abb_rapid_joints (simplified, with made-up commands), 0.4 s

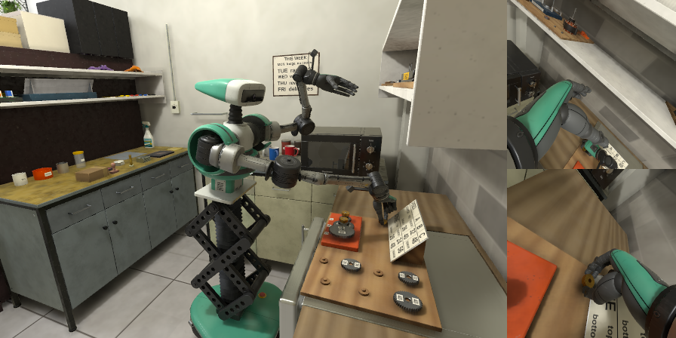R joints 80 -2 -77 27 102 -53 -68, 656 56 880, 19 0 -98, 16 99 3, 23, tips 14 27 124, 24 64 127, 6 65 125, -10 40 65, -21 39 59. L joints 92 50 -28 121 53 -107 120, 469 211 1399, 73 -55 -41, -59 -81 4, 96, tips 15 12 123, 21 -106 124, 4 -106 125, -13 -107 122, -28 -104 102. Torso joints 273. Base. Camera 592 -1080 1409, -39 88 -28, 92 40 -3
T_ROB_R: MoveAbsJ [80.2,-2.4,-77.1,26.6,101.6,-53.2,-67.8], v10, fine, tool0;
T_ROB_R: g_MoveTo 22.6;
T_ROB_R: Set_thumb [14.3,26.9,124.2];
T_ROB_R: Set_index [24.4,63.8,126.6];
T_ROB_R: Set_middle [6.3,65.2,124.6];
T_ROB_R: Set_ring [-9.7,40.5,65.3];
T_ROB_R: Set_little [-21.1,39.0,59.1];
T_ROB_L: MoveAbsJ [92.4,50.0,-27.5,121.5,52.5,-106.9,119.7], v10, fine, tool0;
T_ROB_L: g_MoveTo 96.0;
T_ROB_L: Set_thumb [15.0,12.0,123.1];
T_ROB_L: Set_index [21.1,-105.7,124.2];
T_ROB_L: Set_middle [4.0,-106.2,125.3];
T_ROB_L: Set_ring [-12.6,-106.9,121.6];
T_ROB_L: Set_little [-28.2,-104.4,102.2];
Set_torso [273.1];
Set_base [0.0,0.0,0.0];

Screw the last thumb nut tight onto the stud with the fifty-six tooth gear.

T_ROB_R: MoveAbsJ [81.2,4.5,-78.5,39.3,99.0,-53.6,-59.8], v150, fine, tool0;
T_ROB_R: g_MoveTo 5.3;
T_ROB_R: Set_thumb [17.5,52.5,115.9];
T_ROB_R: Set_index [21.2,46.3,120.2];
T_ROB_R: Set_middle [5.6,54.2,120.2];
T_ROB_R: Set_ring [-9.7,40.5,61.0];
T_ROB_R: Set_little [-19.9,39.0,55.1];
T_ROB_L: MoveAbsJ [92.5,49.9,-27.5,121.5,52.5,-107.0,119.7], v10, fine, tool0;
Set_base [0.0,-0.1,0.0];
